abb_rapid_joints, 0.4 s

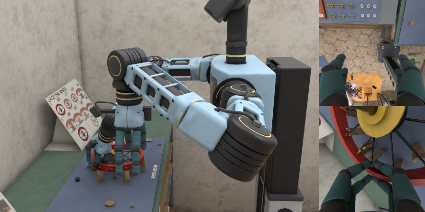R joints 91 19 -118 88 -123 72 128, 570 -123 88, 47 -29 -84, -56 63 -53, 2, tips 19 -9 130, 19 9 130, -19 7 129, -19 -7 129. L joints 98 88 -71 127 -72 111 -47, 331 341 334, 0 0 -100, 0 -100 0, 112, tips 19 66 131, 19 -66 131, -19 -66 131, -19 66 131. Torso joints 754. Base. Camera 201 1058 683, 8 -95 -30, -100 -8 -2
T_ROB_R: MoveAbsJ [90.7,18.9,-117.7,87.7,-122.8,72.3,127.7], vmax, fine, tool0;
T_ROB_R: g_MoveTo 1.8;
T_ROB_R: Set_thumb [19.0,-9.1,129.9];
T_ROB_R: Set_index [18.6,8.9,130.2];
T_ROB_R: Set_middle [-18.6,6.9,129.1];
T_ROB_R: Set_ring [-18.6,-6.9,129.0];
T_ROB_L: MoveAbsJ [98.3,88.2,-70.9,127.4,-72.4,111.3,-47.4], vmax, fine, tool0;
T_ROB_L: g_MoveTo 111.7;
T_ROB_L: Set_thumb [18.6,66.1,131.0];
T_ROB_L: Set_index [18.6,-66.1,131.0];
T_ROB_L: Set_middle [-18.6,-66.1,131.0];
T_ROB_L: Set_ring [-18.6,66.1,131.0];
Set_torso [754.5];
Set_base [0.0,0.0,0.0];

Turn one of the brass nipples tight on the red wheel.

T_ROB_R: MoveAbsJ [90.6,23.7,-114.0,88.2,-117.0,68.6,124.8], vmax, fine, tool0;
T_ROB_R: g_MoveTo 4.7;
T_ROB_R: Set_thumb [19.4,-10.2,129.9];
T_ROB_R: Set_index [18.6,9.6,130.2];
T_ROB_R: Set_middle [-18.6,7.8,129.2];
T_ROB_R: Set_ring [-18.6,-7.7,129.2];
T_ROB_L: MoveAbsJ [98.3,88.1,-70.9,127.4,-72.4,111.3,-47.3], vmax, fine, tool0;
